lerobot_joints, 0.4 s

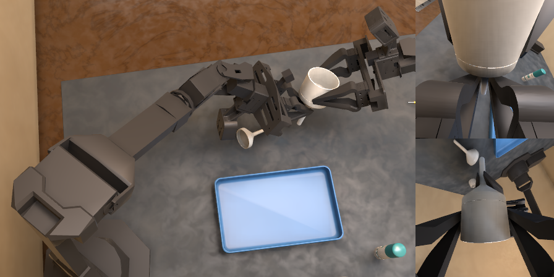R joints 46 28 81 77 48 -70, 366 61 194, -12 92 -37, -91 4 41, 56. L joints 38 11 110 71 47 103, 344 72 143, -6 -83 -56, -92 -17 36, 8. Camera 44 253 909, 31 0 -95, 0 -100 0
{"right_j1.pos": 46.0, "right_j2.pos": 27.8, "right_j3.pos": 80.9, "right_j4.pos": 77.2, "right_j5.pos": 48.2, "right_j6.pos": -70.1, "right_grip.pos": 84, "left_j1.pos": 37.7, "left_j2.pos": 11.4, "left_j3.pos": 109.6, "left_j4.pos": 70.9, "left_j5.pos": 47.4, "left_j6.pos": 102.7, "left_grip.pos": 12}

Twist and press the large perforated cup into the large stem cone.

{"right_j1.pos": 46.6, "right_j2.pos": 27.5, "right_j3.pos": 81.7, "right_j4.pos": 76.3, "right_j5.pos": 46.9, "right_j6.pos": -68.8, "right_grip.pos": 100, "left_j1.pos": 37.6, "left_j2.pos": 11.2, "left_j3.pos": 109.4, "left_j4.pos": 71.3, "left_j5.pos": 47.3, "left_j6.pos": 102.4, "left_grip.pos": 0}
